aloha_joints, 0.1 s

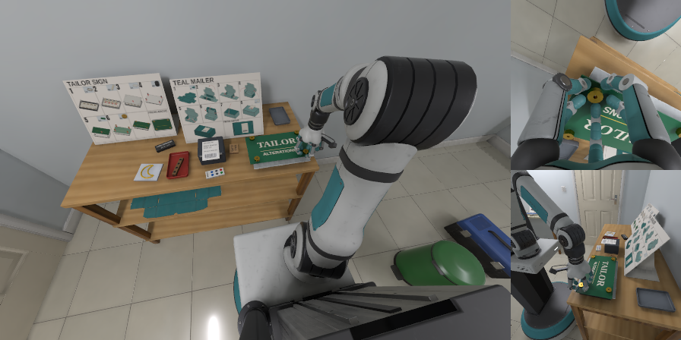R joints 21 11 117 0 52 -85, 479 -163 869, 0 0 -100, 45 89 0, 36, tips 0 -26 147, 25 -8 146, 15 21 146, -15 21 147, -24 -8 147. Torso joints 533. Base. Head -11 55. Camera 12 172 1468, 56 -11 -82, -20 -98 0
[0.375, 0.194, 2.038, 0.005, 0.910, -1.483, 0.23, 0.000, -0.026, 0.147, 0.025, -0.008, 0.146, 0.015, 0.021, 0.146, -0.015, 0.021, 0.147, -0.024, -0.008, 0.147, 0.533, 0.000, 0.000, 0.000, -0.200, 0.964]

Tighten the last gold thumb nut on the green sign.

[0.373, 0.196, 2.038, 0.003, 0.911, -1.925, 0.23, 0.000, -0.026, 0.147, 0.025, -0.008, 0.146, 0.016, 0.022, 0.146, -0.015, 0.021, 0.147, -0.025, -0.008, 0.147, 0.533, 0.000, 0.000, 0.000, -0.200, 0.964]
